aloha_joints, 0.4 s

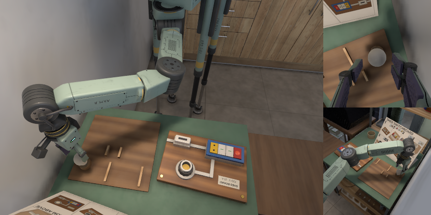R joints -33 95 76 67 92 103 -33, 864 2 891, 5 0 -100, -1 -100 0, 58. Torso joints 580. Base. Camera 947 376 1476, -52 -30 -80, -49 87 -1
[-0.581, 1.666, 1.319, 1.163, 1.607, 1.795, -0.580, 0.48, 0.580, 0.000, 0.000, 0.000]

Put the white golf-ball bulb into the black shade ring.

[-0.536, 1.678, 1.341, 1.069, 1.583, 1.824, -0.538, 0.48, 0.581, 0.000, 0.000, 0.000]
